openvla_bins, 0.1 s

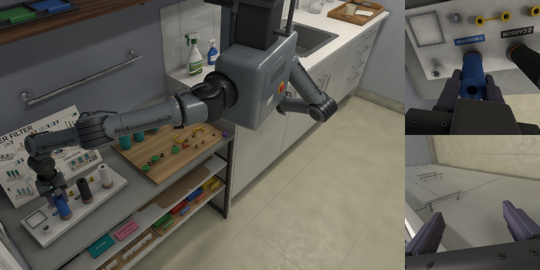R 488 -172 1819, 43 16 89, -36 93 1, 94. L -559 256 1224, 0 76 65, 86 -34 39, 38. Base. Camera 1118, 0 -76 -65

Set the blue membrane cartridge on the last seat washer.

128 128 128 128 128 128 255 128 128 128 128 128 128 153 128 128 128
